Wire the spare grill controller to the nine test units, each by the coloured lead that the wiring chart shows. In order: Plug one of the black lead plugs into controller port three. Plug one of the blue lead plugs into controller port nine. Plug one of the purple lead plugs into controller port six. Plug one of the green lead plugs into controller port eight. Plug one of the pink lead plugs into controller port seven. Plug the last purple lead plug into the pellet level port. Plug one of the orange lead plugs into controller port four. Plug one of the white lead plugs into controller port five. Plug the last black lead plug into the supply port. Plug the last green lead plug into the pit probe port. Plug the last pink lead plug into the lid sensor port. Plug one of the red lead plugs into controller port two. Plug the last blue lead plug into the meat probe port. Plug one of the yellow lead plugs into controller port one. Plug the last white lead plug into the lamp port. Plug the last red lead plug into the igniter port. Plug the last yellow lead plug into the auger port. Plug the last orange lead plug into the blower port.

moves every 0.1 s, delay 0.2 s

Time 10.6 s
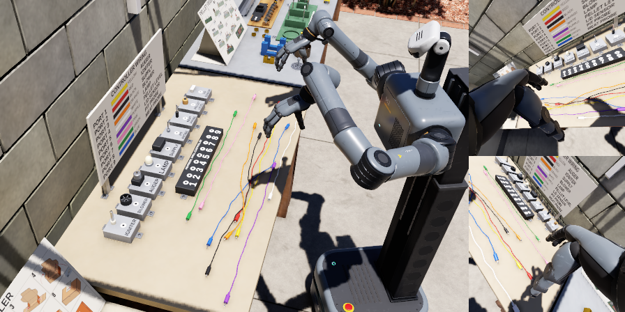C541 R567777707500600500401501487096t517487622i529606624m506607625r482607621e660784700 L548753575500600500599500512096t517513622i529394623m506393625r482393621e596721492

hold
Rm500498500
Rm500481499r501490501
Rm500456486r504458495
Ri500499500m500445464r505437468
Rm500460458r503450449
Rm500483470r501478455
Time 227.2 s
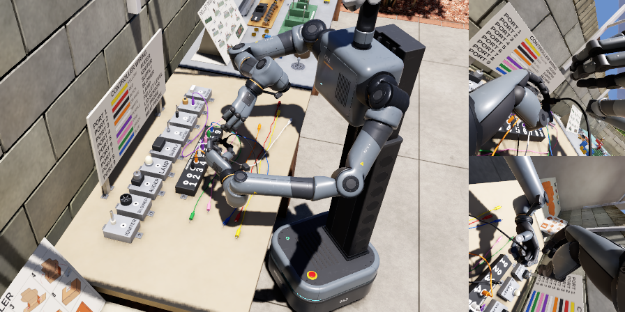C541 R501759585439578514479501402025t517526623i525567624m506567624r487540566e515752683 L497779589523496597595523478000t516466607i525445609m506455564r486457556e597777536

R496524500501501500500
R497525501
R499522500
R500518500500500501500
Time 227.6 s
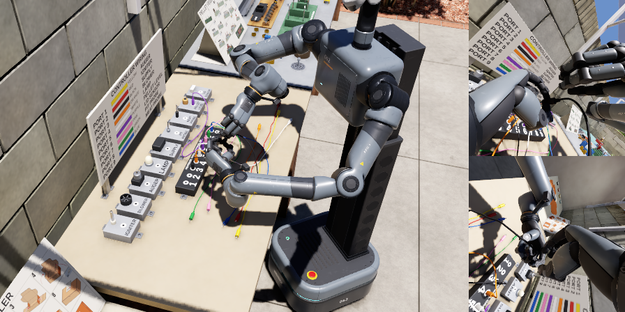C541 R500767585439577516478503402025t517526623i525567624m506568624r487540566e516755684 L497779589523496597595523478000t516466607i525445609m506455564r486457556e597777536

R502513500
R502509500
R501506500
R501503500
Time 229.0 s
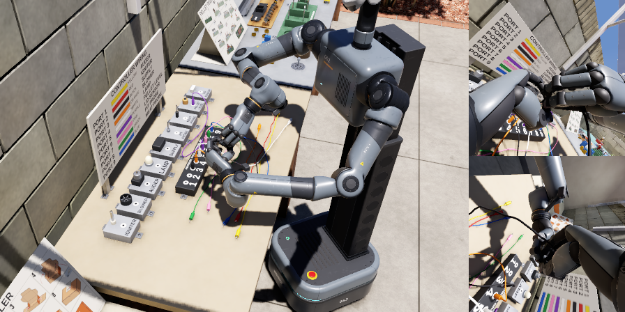C541 R500776585438577516478503403016t517530623i525563624m506562624r487540566e518759686 L497779589523496597595523478000t516466607i525445609m506455564r486457556e597777536

Ri500495500m500495500 Lt504489495
Rt500499500i500495500m500495500
R500500500i499494500m500500499
Ri499493499m500501499
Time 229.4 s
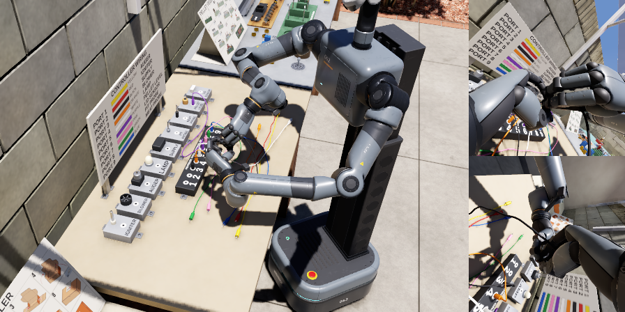C541 R500776585438577516478503403009t517533624i525559625m506557625r487540566e518759686 L497779589523496597595523478000t516466607i525445609m506455564r486457556e597777536

R500500500t500506499i500497499m500497499
Rt501512497i500495497m500493498r500501498
Rt502517495i499492496m500491497r500500497
Rt502518494i499490496m500491496r500500497
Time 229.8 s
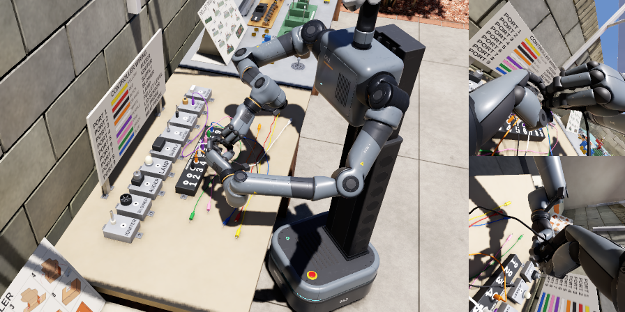C541 R500776585438577516478502402008t517532624i524556625m506556624r487540566e518759686 L497779589523496597595523478000t516466607i525445609m506455564r486457556e597777536

Rm500490495r500500497
Rr500500497
Rr500500497
Rr500500497
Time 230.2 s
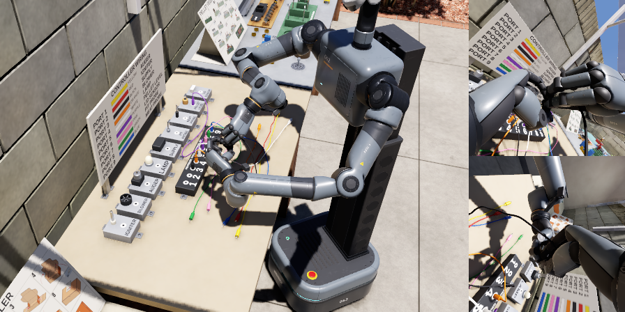C541 R500776585438577516478502403004t517535623i524556625m506555625r487540563e518759686 L497779589523496597595523478000t516466607i525444609m506455564r486457556e597777536

Lt505491496
Rr500501498 Lt505490495
hold
hold
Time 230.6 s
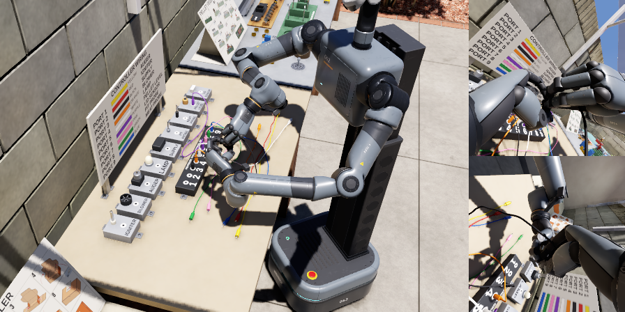C541 R500776585438577516478502403004t517535623i524556625m506555625r487540559e518759686 L497779589523496597595523478000t517466607i525445609m506455564r486457556e597777536

Rt501516494r500501499
hold
hold
hold
hold
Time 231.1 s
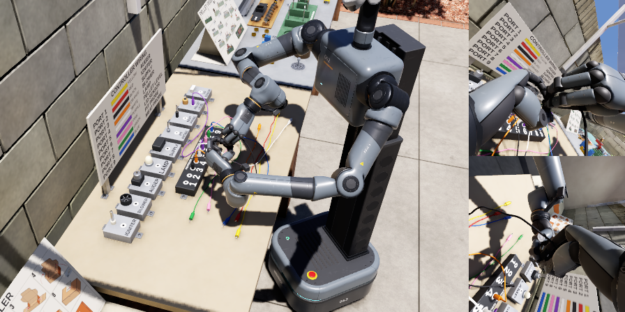C541 R500776585438577516478502403003t517535623i524556625m506555625r487542557e518759686 L497779589523495597595523478000t517466607i525445609m506455564r486457556e597777536

L499499500t502495498i499506497
L498499500t500499500i500501500
Lt500501500i500499500
L499501499t501501500i500498500
R502498500 L497503499t501501499i500497499
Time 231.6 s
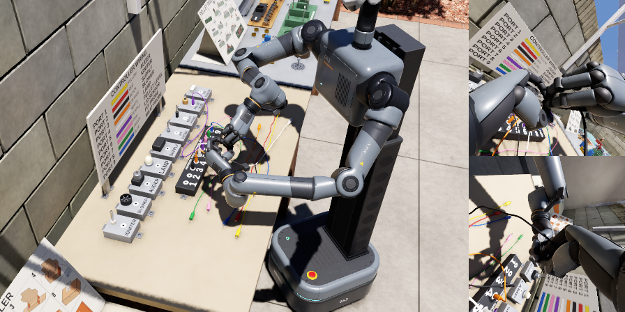C541 R500776585438577516478502403003t517535623i524555625m506555625r487542557e518759686 L497779589523495597595523478001t517467608i525445609m506455564r486457556e596777536

R504496499 L495505497t501502499i500497500
R504495499t501515495i499492497m500489494r500501499 L493506488t501505499i501493500m500501504r500502504
R503495499 L492505479t501506501m500500506r500503506
L492504477t500502500m500500506r500502507
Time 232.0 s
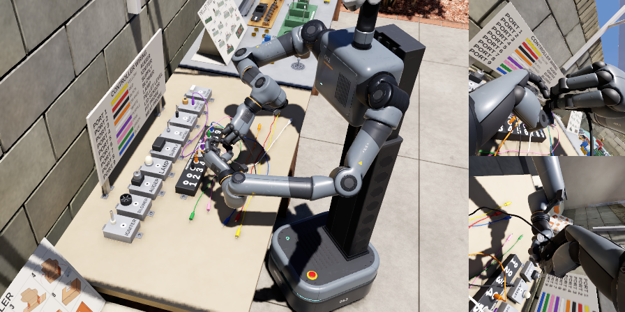C541 R500776585438577516478503403003t517535623i524554624m506555625r487542557e518759686 L496780588523495597595523478005t517470607i525441609m506455564r486457556e595776537

L494503481t500498500m500500506r500501506
L497502489m500501505r500500504
hold
Lm500500502r500500501
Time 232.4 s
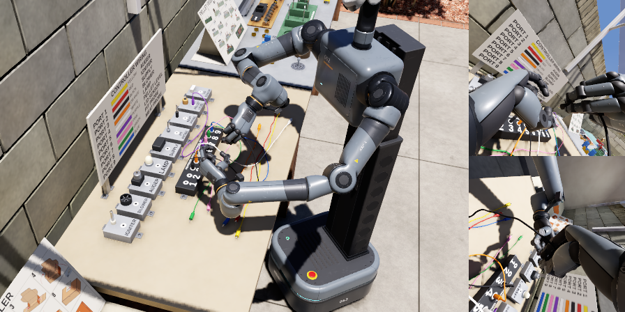C541 R501775584438577516478503403003t517535623i524554624m506554624r486543556e518758685 L493783579523496597595523478011t517474608i526436609m506456571r487460564e590773538

Lr500500501
R500500501 L500500499
R496500504500500498500 L498500497498499500500
R490501508499499496500 L496500495494499500500
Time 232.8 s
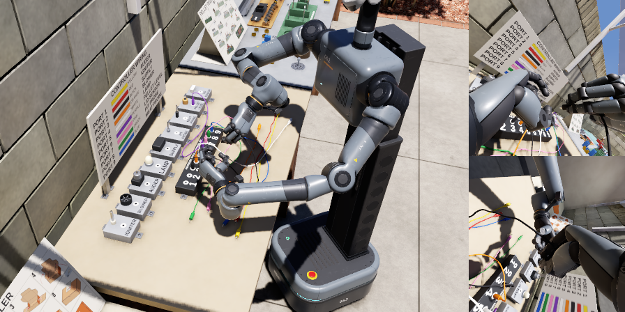C541 R501774584438577516478503403003t517535623i524554624m506554624r486543556e518758685 L492783579523496597595523478009t517472607i526436609m506456574r487460566e589773538

R481503515498497494500 L494502491489498500500
R474504522498496492500 L494503488485496500500
R470504526497496491500e505489535 L493504486483495500500
R468504526497496490500 L493505485482495500500
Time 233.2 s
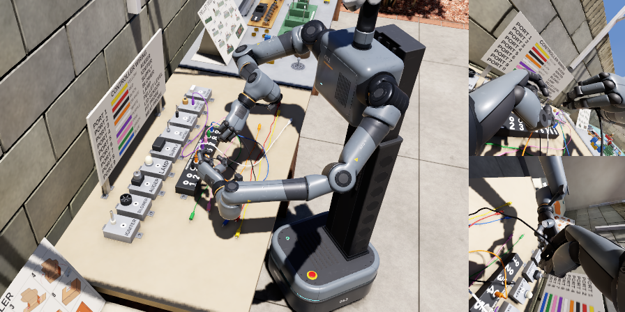C541 R495776589443581513481503402003t517535623i524554624m506554624r486543556e518758691 L490784575521507598595520478009t517472607i526436609m506456575r487460567e589771536

R468505526497496489500 L493505485482495499500e505484483
R468505526497496489500 L493504485482495499500
R468505526497496490500t501516494i500494498m500489494 L493504485481495500500
R468505527497496490500 L493505485481495500500
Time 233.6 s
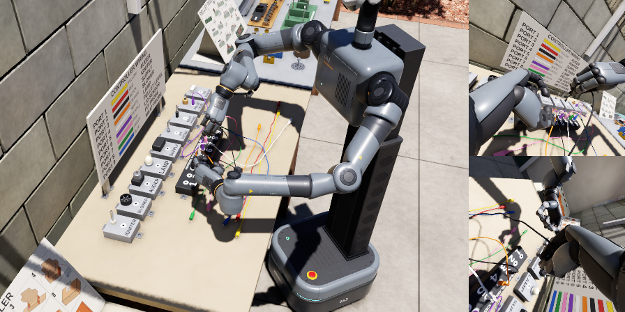C541 R482778600457590507487501401003t517535623i524554624m506554624r486543556e521753705 L487787569514533594597514481009t517472607i526436609m506456575r487460567e591765529

R468506527497496490500 L493505486482495500500
R468507526497496490500 L493505486482495500500
R469510525497496490500 L493505486482495499500
R469512524497497490500 L493505486482495499500
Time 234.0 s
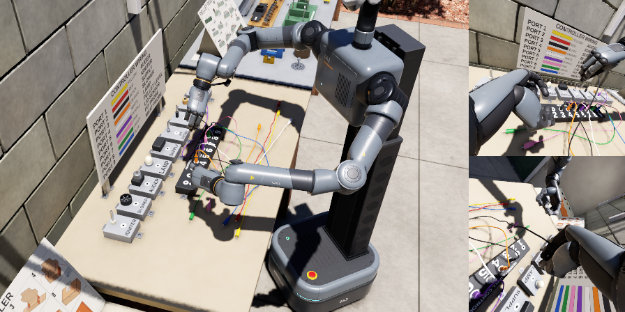C541 R468781611471596501493499400003t517535623i524554624m506554624r486543556e523749713 L484790562508557582599508485009t517472607i526436609m506456575r487460567e593759524

R469514524497497490500 L492506486481495500500
R470514524497496491500 L492509487481495500500
R470514524498496491500 L493514488482495500500
R472515523498496491500 L494518488482495500500
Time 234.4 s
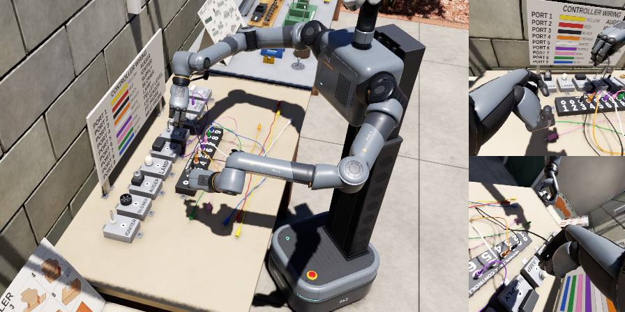C541 R454786622486599495497495400003t517535623i524554624m506554624r486543556e522748712 L480794555503578563600504491009t517472607i526436609m506456575r487460567e593753520

R477519519498497493500 L494522488482494499500e496492499
R483524514499498495500 L493524489482494499500
R491528508500499497500 L494524490481495500500
R496531503 L494525490481495500500
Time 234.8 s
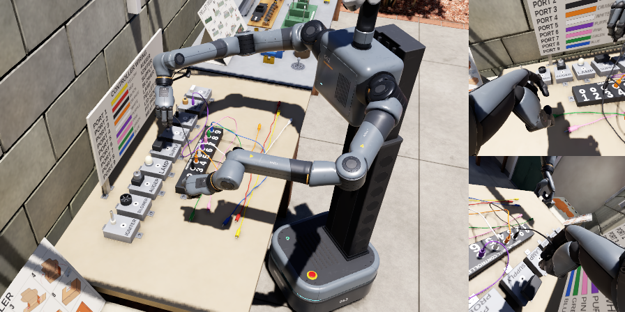C541 R444794631498600492502492400003t517535623i524554624m506554624r486543556e518749704 L477803549500592540600501498009t517472607i526436609m506456575r487460567e591749519

R499532501500500500500 L495527492483496500500
R500530501 L496530494485496500500
R500526500 L498533497488496500500
R500522500t500516495m500488494 L500532499490497500500
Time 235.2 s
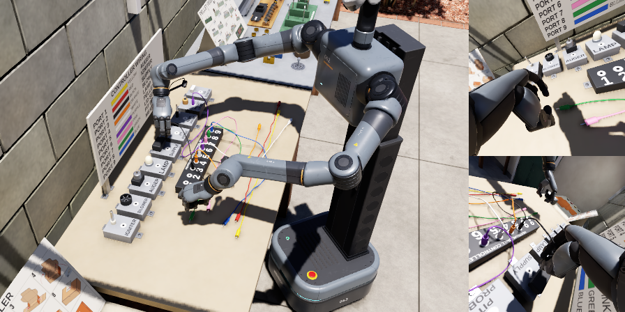C541 R442807632500600491503491400003t517535623i524554624m506554624r486543556e518752698 L475815544499599515600500505009t517472607i526436609m506456575r487460567e588750522

R501515500 L500525500493499500500
R501508500 L500517501496499500500
R500503500 L501507501498499500500
L501502500
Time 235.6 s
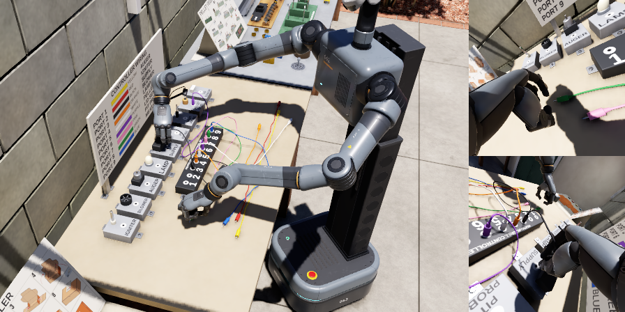C541 R442815633500600492503492400003t517535623i524554624m506554624r486543556e518756695 L474827543499600502600501508009t517472607i526436609m506456575r487460567e586757527

hold
hold
hold
hold
R501501500 L498502502
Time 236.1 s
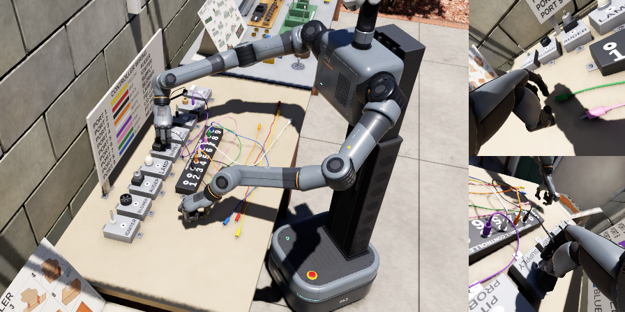C541 R442816632500600492503492400003t517535623i524554624m506554624r486543556e518756695 L474828543499600501600501509009t517472607i526436609m506456575r487460567e586758528

R501503500500500499500 L496505505
R500504500 L494509508500501500500
R500504499i500495498m500487493 L493512510
R500503500 L494512508
R500503500 L497510505
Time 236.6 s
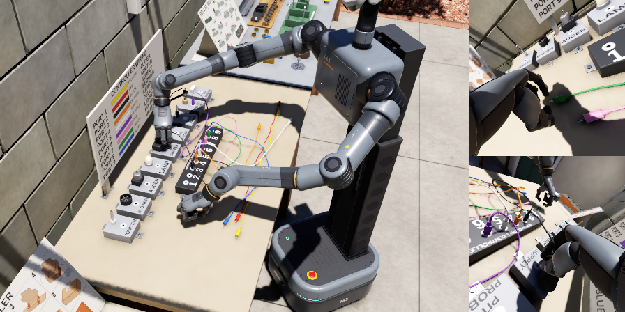C541 R442817632501600492503492400003t517535623i524554624m506554624r486543556e518756694 L473830545499600501600501508009t517472607i526436609m506456575r487460567e584759530

R501503500 L499508502
R501503500 L500508500
R500504500 L500506500
R500504500 L500505500
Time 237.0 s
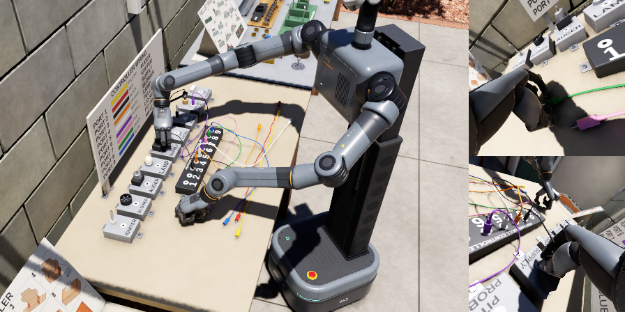C541 R442818632501600492502492400003t517535623i524554624m506554624r486543556e518757693 L471835547499600501600501508009t517472607i526436609m506456575r487460567e581761534

hold
R500504501500500499500
R500504500
hold
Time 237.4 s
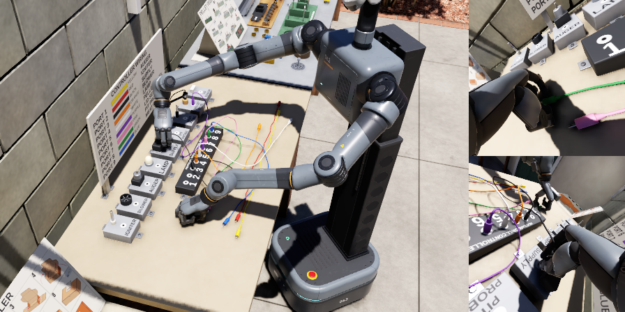C541 R442819632501600492503492400003t517535623i524554624m506554624r486543556e518757693 L471837547499600501600501508009t517472607i526436609m506456575r487460567e581762535

hold
R501506501t501518493m500486492
R501508501t501520492i500494498m500486491 Lt500501501
R501511501
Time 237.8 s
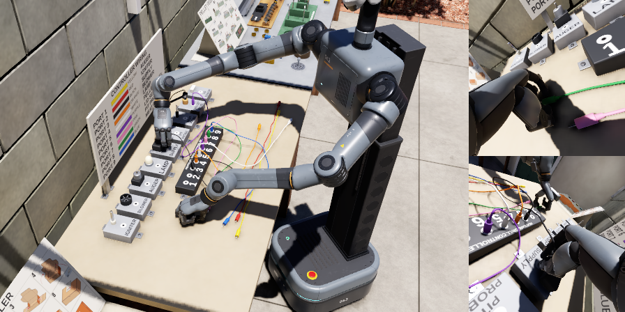C541 R442819632501600491502491400003t517535623i524554624m506554624r486543556e518757692 L471837547499600501600501508009t517472607i526436609m506456575r487460567e581762535

R501513502
R501515503
R501516503
R501515502t502519493i499490496m500489496
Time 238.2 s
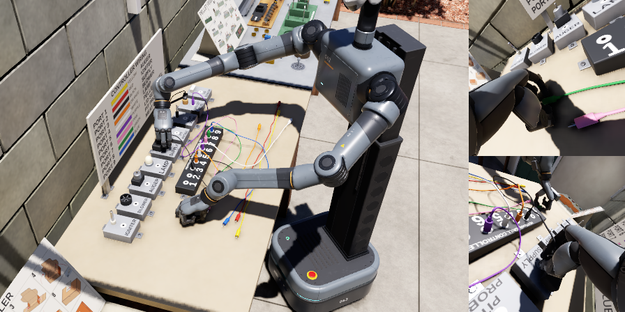C541 R442820632500600491503491400002t517536623i524555624m506555624r486543556e518757692 L471837547499600501600501508009t517472608i526436609m506456575r487460567e581762535

hold
hold
Lt500495500i500505500
hold
Li500505500
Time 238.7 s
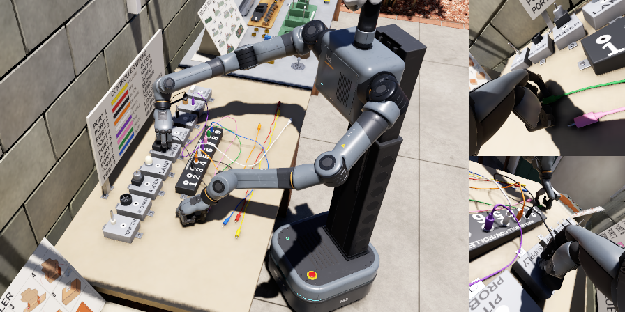C541 R442821633500600491503491400002t517537622i524555624m506555624r486543556e518757691 L472837547499600501600501508010t517472608i526436609m506456575r487460567e581762535

Li500505500
Li500505500
Lt500502499i500501499
L498502500t500499499i500502498m500500499r500500499
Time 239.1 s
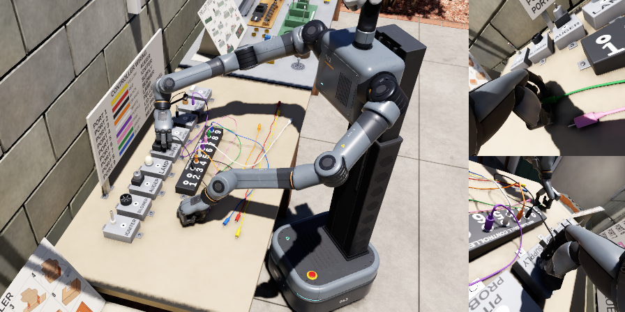C541 R442821633500600491503491400002t517537622i524555624m506555624r486543556e518757691 L472837547499600501600501508002t517468608i525441609m506456575r487460567e581762535

L498503500t501498498m500500497r500500497
Lt501496499i500503499
Lm500500497r500500497
L498503500i500503499m500500497r500500497
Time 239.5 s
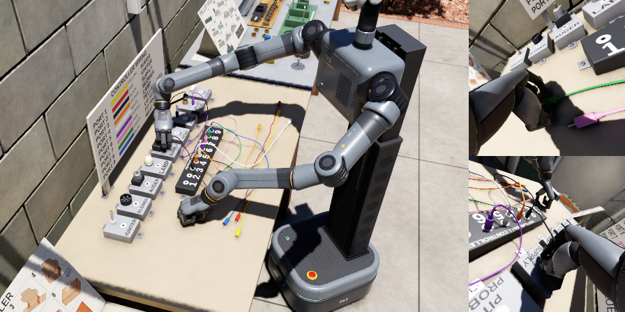C541 R442821633500600491503491400002t517537622i524555624m506555624r486543556e518757691 L471837547499600501600501508002t517468607i525443608m506456573r487460565e581762535

Lm500500497r500500497
Li500503499m500500497r500500497
Lm500500497
hold
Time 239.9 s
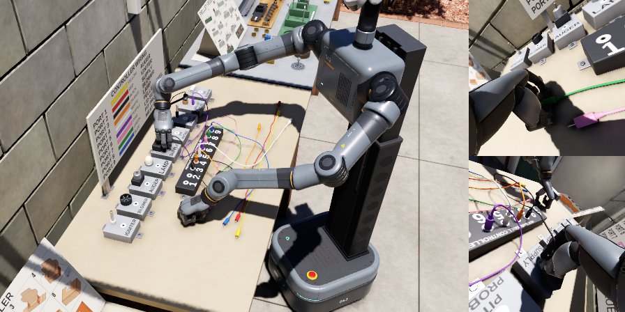C541 R442821633500600491503491400002t517537622i524555624m506555625r486543556e518757691 L471837547499600501600501508001t517468607i525443608m506456569r487460561e581762535

Lm500500498r500499498
L498502500
hold
L498503500
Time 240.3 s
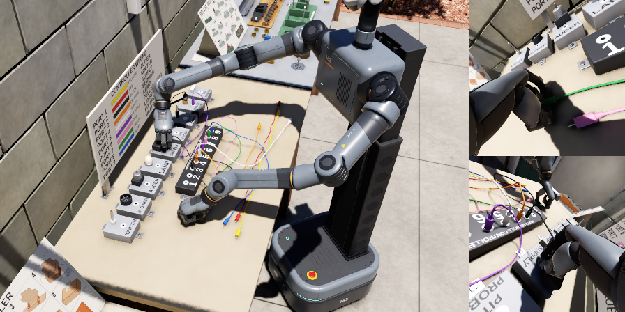C541 R442821633500600491503491400002t517537622i524555624m506555624r486543556e518757691 L471837547499600501600501508001t517468607i525443609m506456566r487459559e581762535

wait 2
R501506501501500499500t501510497i500495498m500494497e500498503 L498498500t501494498i500506497r500499500
R501501501500500500500t500501500i500499500m500499500 L498493500t501490496i499509495
R500501501t500499500i500501500m500501500 L498485499503501500500t501489496i499509495m500499499r500499499
R501500500t500499500i500501500m500502500 L500478499506502500500i499510495m500499498
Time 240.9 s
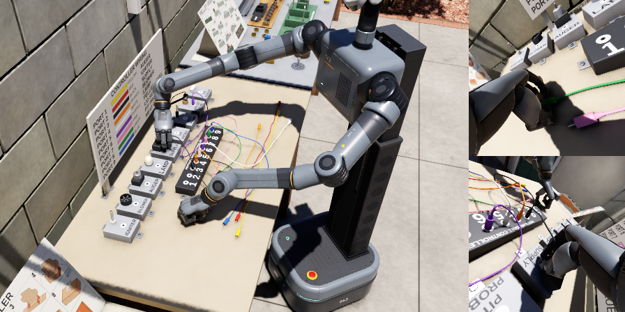C541 R442821633500600491502491400002t517537622i524555624m506555625r486543556e518757692 L472837547499600501600501508001t517467607i525444608m506456566r487458558e581762535

R501498500t500498500i500502500m500502500 L502473501510503501500
R500494500t500498500i500502500m500502500 L504472503513504500500t503490496
R500484500t500491500i501511499m500510499r500498504 L506473506515504500500
R500473500i501510500m500511499r500497506 L508475510517504500500
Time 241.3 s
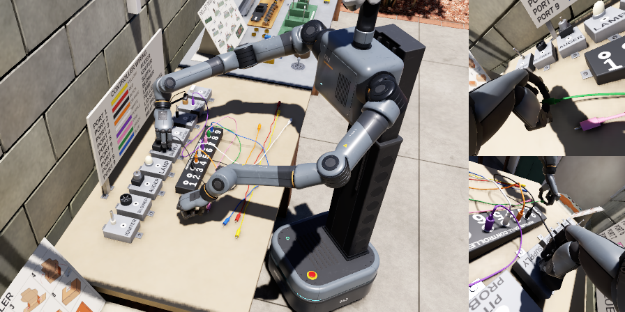C541 R442821633500600491502491400007t517534623i524557625m506559625r486543556e519757693 L471828548498600509600501506000t516466607i525445609m506455564r486457557e583758530

R501464501m500507500r500498507 L510476512517505500500
R502459500t500499500r500500506 L510476512517505500500
R505458496500500501500t500500501m500499500r500500504 L509477512517504500500
R510460491501501503500 L509477511518504500500
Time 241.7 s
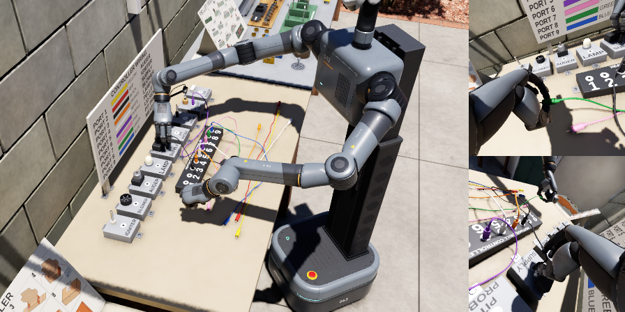C541 R442810633500600491502491400025t517526623i525567625m506568624r487540562e518754697 L474817552499595533600501499000t516466607i525445609m506455564r486457557e587754525

R517464486502503505500r500500501e506489524 L509477512518505500500
R524467482502503507500r500500501 L509477512518505500500
R528469479502503508500 L510478513517505500500
R528470478502503508500 L510480513517505500500
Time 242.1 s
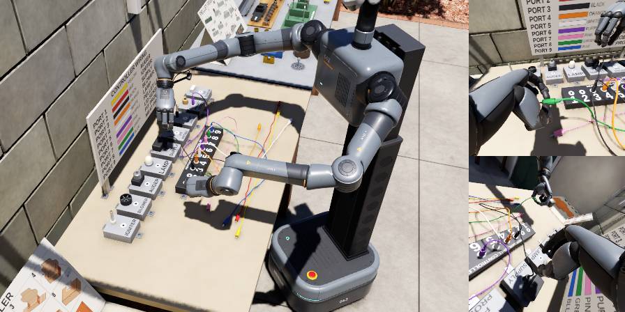C541 R446793629495600492500492400025t517526624i525568625m506568624r487540566e519749706 L478806558502583556600503493000t516466607i525445609m506455564r486457557e591755522

R527469478502503508500 L510483514517505500500
R527470478502503508500 L511487515518504500500
R529473476502503509500 L511488517518504500500e504511504
R531477475502504510500 L511489517517505500500
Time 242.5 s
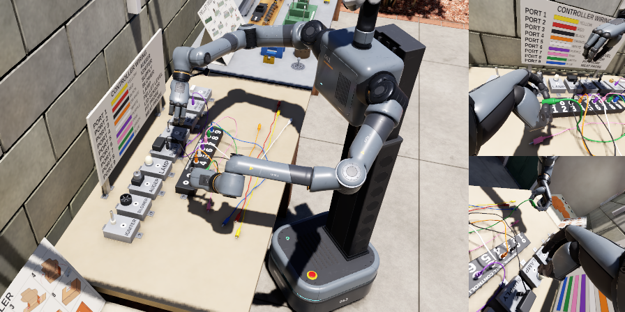C541 R458779620482598496497495400025t517526624i525568625m506568624r487540567e522745713 L483796565506566575599506487000t516466607i525445609m506455564r486457557e593758523

R533481474503504510500 L511490517517505501500
R534486472503504510500 L512490518518505501500
R535488471503505511500 L512490517517505500500
R536489471503505511500 L511490517517505500500t504489495
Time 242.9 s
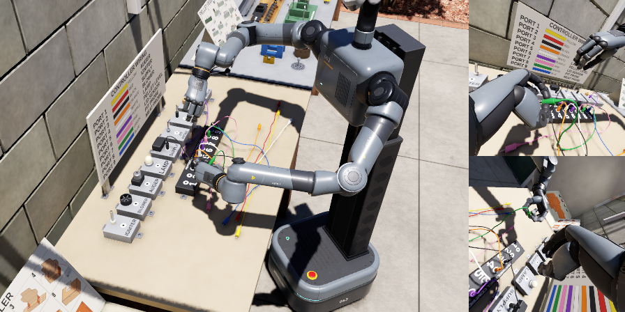C541 R471769609468595501492498400025t517526624i525568625m506568624r487540567e521743713 L487790573511544589598511483000t516466607i525445609m506455564r486457557e594763525

R536489471503504511500 L511490518517504500500
R535490471503504511500 L511490518517504500500
R534490472503504511500 L511490517517505500500
R531490474502504510500 L510491516516504500500
